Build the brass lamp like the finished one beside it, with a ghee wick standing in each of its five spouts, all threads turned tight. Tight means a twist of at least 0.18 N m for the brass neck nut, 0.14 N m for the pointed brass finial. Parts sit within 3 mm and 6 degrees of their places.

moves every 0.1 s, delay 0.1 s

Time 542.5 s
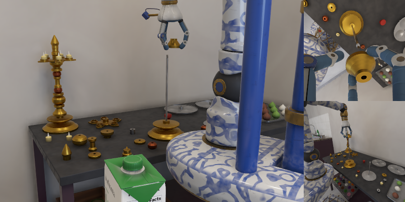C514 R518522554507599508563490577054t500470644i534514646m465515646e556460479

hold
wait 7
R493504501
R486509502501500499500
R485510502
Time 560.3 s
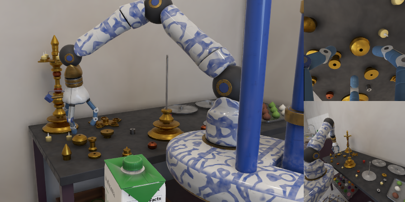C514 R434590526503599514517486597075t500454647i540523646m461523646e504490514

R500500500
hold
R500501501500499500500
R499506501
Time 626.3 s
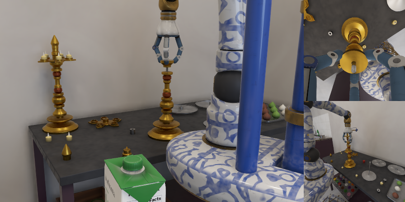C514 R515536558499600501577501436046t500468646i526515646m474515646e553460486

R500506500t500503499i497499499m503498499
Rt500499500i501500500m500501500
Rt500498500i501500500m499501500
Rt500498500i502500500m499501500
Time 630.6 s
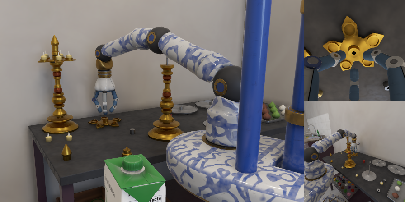C514 R449596594500600500591500458037t500473647i523513647m477513647e507516538

R500521501
R500515500t500503500i498499500m503498500
R500508500t500508500i493496500m505497500
R500504500t500510500i491495500m505497500
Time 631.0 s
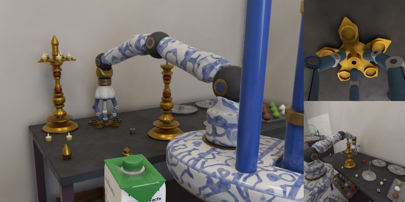C514 R449605594500600500591500458034t500475647i522513647m478512647e506520539

Rt500505500i495497500m505497500
Rt500502500
Rt500507497i492496496m509495496
Rt500513493i484491490m516491490
Rt500511494i487493492m513492492
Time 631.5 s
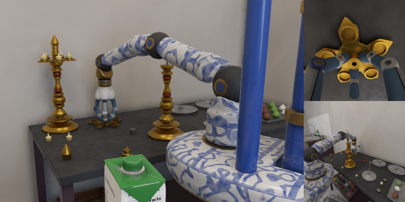C514 R449605594500600500591500458021t500482647i516509646m483510647e506521540

Rt500509495i489494494m511493493
Rt500511495i488493493m513492492
Rt500513494i485491492m516491491
Rt500514493i484490490m518490490
Rt500515493i483490490m518489489
Rm519489489
R500498499i482489489
hold
Rt500515492m520488488
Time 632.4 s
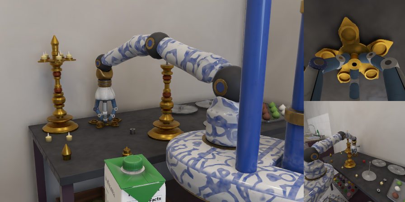C514 R449605594500600500591500458019t500483646i515509645m484509646e506521540

Rt500516492i481488488
hold
R501494500
R501485500t500517491i480488487m521487487
R504474496500499500500
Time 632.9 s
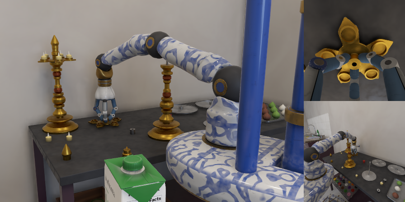C514 R449604594500600500591500458019t500483646i515508645m484509646e506520539

R510464490500498500500i479488487e514466495
R516458484500497500500
R520455481500495500500
R522455479500495500500
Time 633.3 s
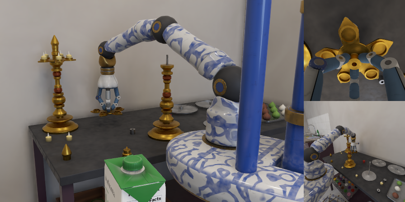C514 R454589589500600500592500461019t500483646i515508645m484509646e511507537

R523455478499495500500
R522454478499495500500
R522454478499495499500
R523455478500495499500e524470479
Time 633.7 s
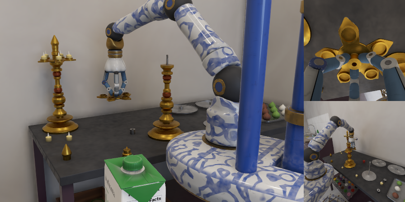C514 R465568578500600500595500469019t500483646i515508645m484509646e524484526

R522455479500495499500
R523455479499495500500
R522455479499495500500
R522455478499495499500
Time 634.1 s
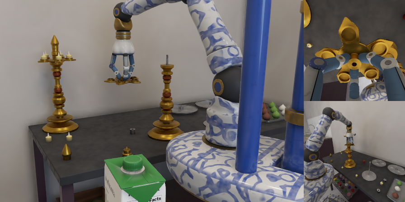C514 R473551570499600500597501475019t500483646i515508645m484509646e532475518

R522454478499495499500
R522454478499495500500
R523455479499495500500
R523456479500494499500
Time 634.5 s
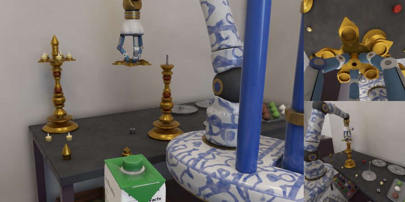C514 R483532561499600500598501483019t500483646i515508645m484509646e540467505

R524457479500494499500
R530464480499495499500i480487487m521486487
R538476482499495500500
R544490486499494500500
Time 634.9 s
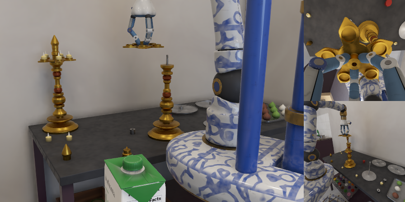C514 R494517552500600500600500491019t500483646i515508645m484509646e547462492

R546502490499495499500
R539509494499496499500
R529508497500497500500
R518504498500498500500
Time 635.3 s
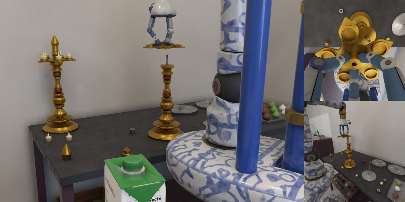C514 R512518548500600500600500498019t500483646i515508645m484509646e554460479

hold
hold
hold
hold
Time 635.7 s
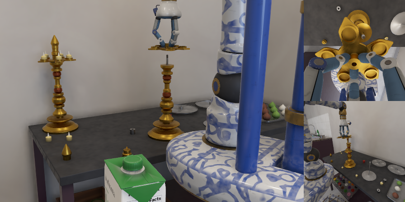C514 R515519547500600500600500499019t500483646i515508645m484509646e555460476

Ri481487488m521487487
R500499500
hold
hold
R500499500
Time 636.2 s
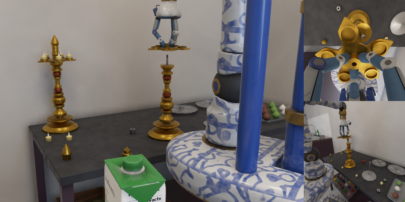C514 R515519547500600500600500499019t500483646i515508645m484509646e555460476

hold
R500499501
R500500508
R500502516
R500503522499500500500
R500503523
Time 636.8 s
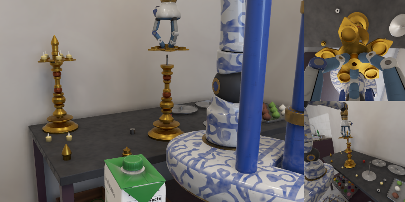C514 R515520552500600499600500499019t500483646i515508645m484509646e554460479

R500504517
R500504508500500500500
R500505502
R500507500
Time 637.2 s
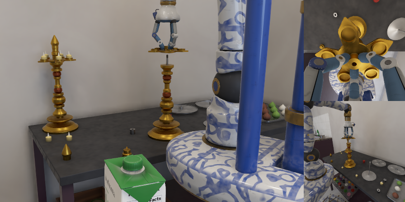C514 R515523558500600498600500499019t500483646i515508646m484509646e552461486

R500509500
R500511499
R500514500
R500516500
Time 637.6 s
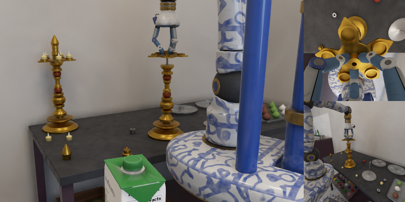C514 R515528558500600499600500499019t500483646i515508646m484509646e552461486

R500513500
R500511499t500513494i485491492m515489491
R501506499t500505498i495497497m505496497
Rt500499500i501500500m499500500
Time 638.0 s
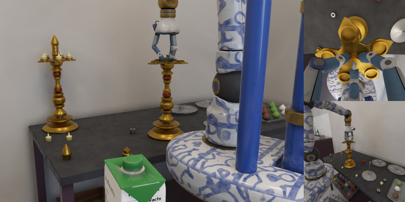C514 R515534558500600499600500499019t500482646i515508646m484509646e552461487

R500500500t500499500i501500500m499501500
Rt500499500i501501500m499501500
Rt500498500i502501500m499501500
Rt500494500i505503500m495503500
Rt500494500i506504500
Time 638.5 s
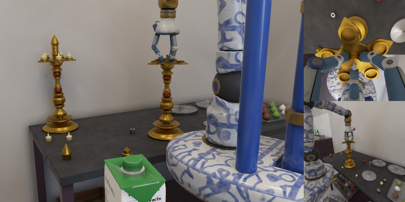C514 R515534558500600499600500499025t500479646i518510646m482511646e552461487

hold
Rt500498500
hold
Rt500499500
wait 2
R498492500
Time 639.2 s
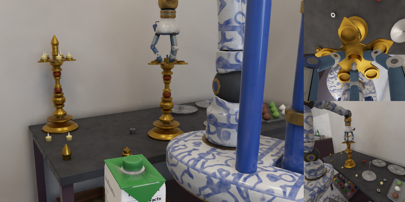C514 R515534558500600499600500499037t500473646i523513646m477513646e552461487

R494484500
R480484499500498500500
R465486496500495500500t500497500i502502500m497502500
R455484485500483500500
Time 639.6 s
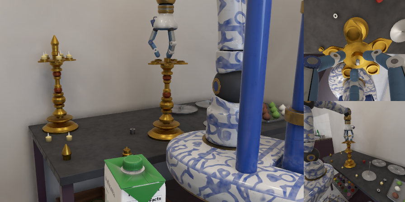C514 R511529558500600499600500500037t500473646i523513646m477513646e551461488

R453483474500470500500
R462496468500464501500
R472514468500463501500
R483534466500462501500
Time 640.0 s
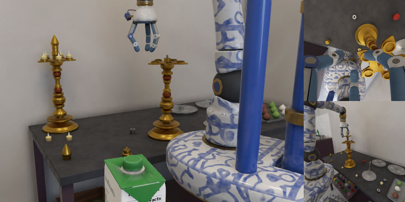C514 R492524549501600499593500537043t500470646i525515646m474515646e548462490

R490549465500460501500
R493555464500459501500
R493556463500459500500
R493557463500460500500
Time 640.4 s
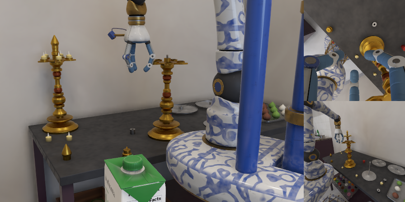C514 R486543534501600500556500583043t500470646i525515646m474515646e548461485

R493557464499460501500
R494556464499459501500e489503515
R494556464500459501500
R493553466500462501500
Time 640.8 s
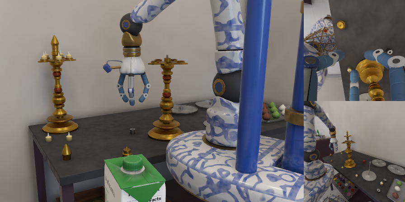C514 R483568518501600500498500600043t500470646i525515646m474515646e544462488

R493548469499466501500
R495536476499473501500
R497524483499482501500
R499512491500491501500
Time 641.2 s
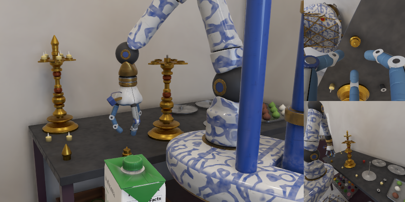C514 R480589505501600500449500586043t500470646i525515646m474515646e534466498

hold
hold
hold
hold
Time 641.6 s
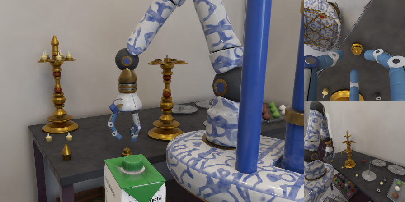C514 R480592502500600500442500582043t500470646i525515646m474515646e532467499

hold
R498506501
R497513502
R496516502
R496517501
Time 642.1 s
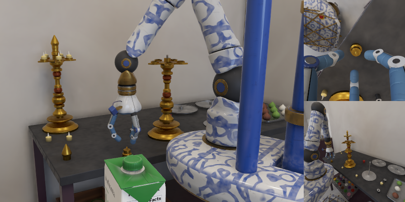C514 R479595503500600500443500582043t500470646i525515646m474515646e530468501

R498521501
R500523501
R500520500
R500514499t500502500i499499500m502499500
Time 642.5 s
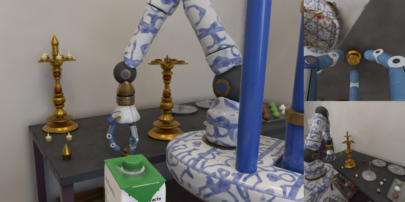C514 R478605503500600500442500582043t500470646i525515646m474515646e521474505

R500508500t500508500i494496500m507496500
R500504501t500506500i496497500m505497500
Rt500504499i496497499m505497498
Rt500506498i492495497m509495497
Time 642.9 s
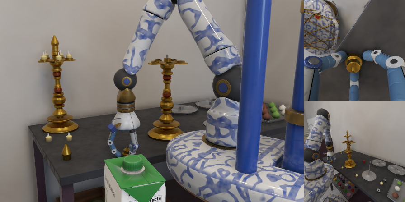C514 R478608503500600500442500582034t500476647i522513646m478512646e519475506

Rt500510496i488493495m512493495
hold
hold
R500490499
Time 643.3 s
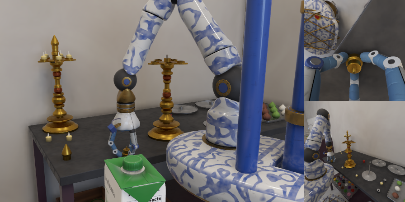C514 R478608503500600500442500582026t500478645i518510645m482510645e519475506

R501478500500499500500t500506498i493496497m508495497
R502467502500496500500t500504499i495498499m506496498
R504460506500490500500t500505498i494497498m507496497
R509454514500477500500t500506497i492496497m508495496
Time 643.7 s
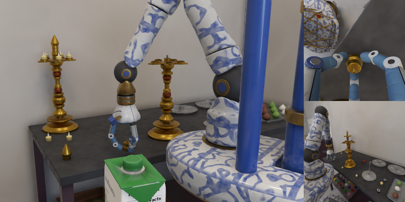C514 R478600503500600500440499580026t500478646i519510645m482510645e526471504

R515450521500464500500t500508497i491496496m509494496e544483486
R518448526499456499500i490495495m510494495e541484476
R519447528499453499500
R519445528500451500500
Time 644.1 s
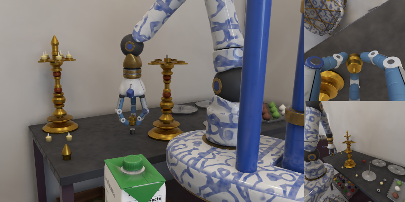C514 R484579512499600500410499544026t500479646i518510645m482510645e544463495

R519445529500451500500i491496496
R519445528500451499500
R519445529500451499500
R519444529500451500500
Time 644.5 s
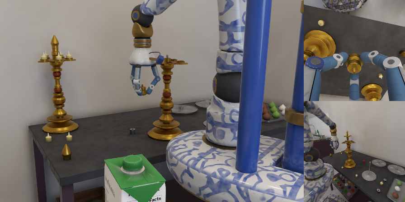C514 R492555523499600500403499474026t500479646i518510645m482510645e550460475

R520445530500451500500
R520447530501452499500
R521453531501453499500
R523468535500456500500
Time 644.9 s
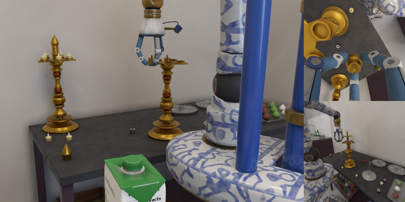C514 R501531535499600500445500416026t500479646i518510645m482510645e552460472

R525484538500460500500
R522494532500469499500
R516499522501479499500
R508500512501490500500
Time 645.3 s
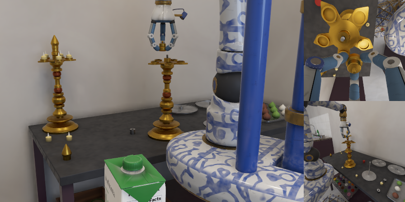C514 R511522550500600499500499400026t500479646i518510645m482510645e552460480

R502500504
hold
hold
R503501507501500499500
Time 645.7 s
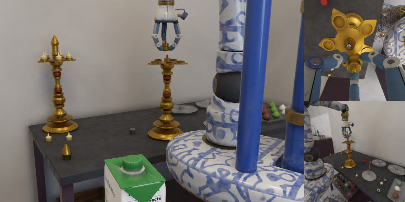C514 R513523552500600500509500400026t500479646i518510645m482510645e553460481

R506503514
R505505514500500499500
R503506508500500499500
R501507503
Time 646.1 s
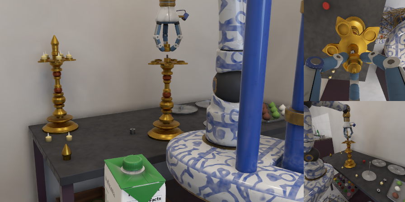C514 R515524557501600500509500400026t500479646i518510645m482510645e552460485

R501508501
R501509500
R500508500
R500505499
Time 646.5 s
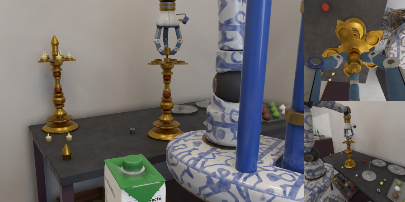C514 R515528558501600500509500400026t500479646i518510645m482510645e552460486

hold
hold
R500501500500512500500t500510496i488494495m513492494
R500501500500526500500i487494494m513491493
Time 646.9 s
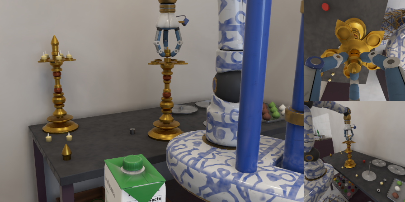C514 R515529558501600501509501400025t500478646i518510645m482510645e552460486

R500501500500541500500m513491493
R500501500500552500500t500511495
R501500500500558500500
R501500500500559501500
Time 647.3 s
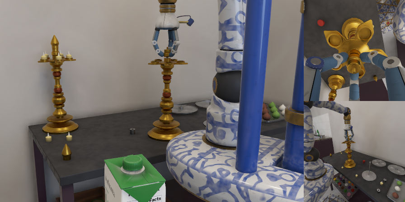C514 R515529558501600500446501416025t500479646i518510645m482510645e552460486

R501500500500559501500
R500500500500558500500
R500500500500558500500
R501500500500558500500
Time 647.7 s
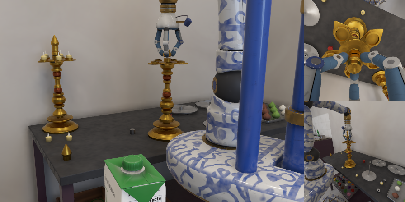C514 R515529558500600500403500477025t500479645i518510645m482510645e552460485

R501500500500558500500
R501500500500558500500
R501500500500558500500
R501500500499558500500
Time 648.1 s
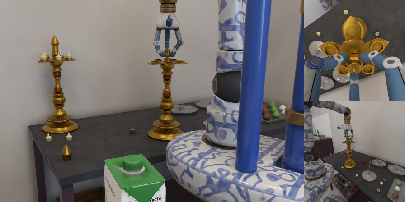C514 R515529558500600501420500560025t500479645i518510645m482510645e553460485

R501500500499559500500
R501500500500559500500
R501500499500558500500
R501500499500558500500
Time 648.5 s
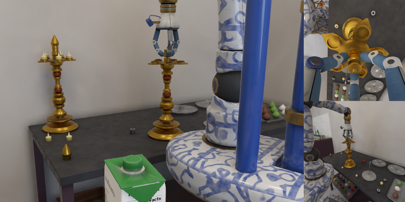C514 R515529558500600500494500600025t500479645i518510645m483510645e552460485

R501500500500558500500
R501500499500558500500
R501500499499558500500
R501500499499558500500t500509496i485495494m513490493
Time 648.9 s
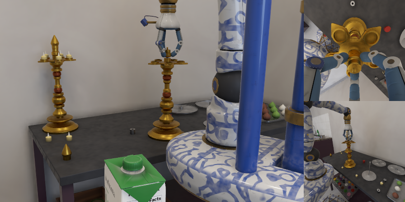C514 R515529558500600501572500569025t500479645i518510645m483510645e552460485

R501500499500558499500
R500500499500558499500
R500500499500558500500
R500500499500557500500
